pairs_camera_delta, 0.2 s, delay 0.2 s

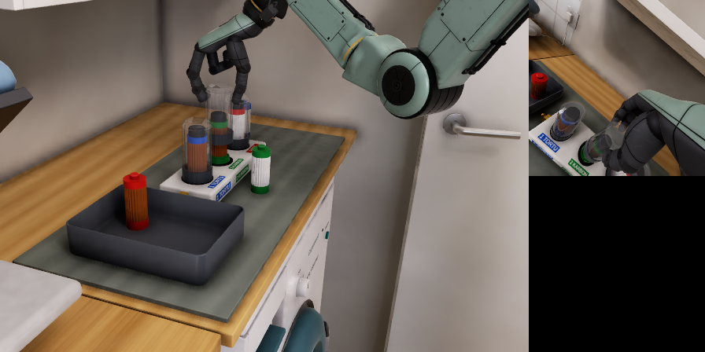R -91 -165 1059, -5 91 41, -97 -14 19, 48, tips 20 20 149, 31 88 150, 7 87 150, -13 51 68. Camera 474, 4 -91 -41

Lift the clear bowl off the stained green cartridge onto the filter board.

position x=+23 y=-72 z=-27 rotation rx=-0.9 ry=+12.1 rz=+5.1 grip=-15 thumb thumb_x=+1 thumb_y=+22 thumb_z=-4 index index_x=-1 index_y=-11 index_z=-2 middle middle_x=+0 middle_y=-12 middle_z=-3 ring ring_x=+0 ring_y=-1 ring_z=+0
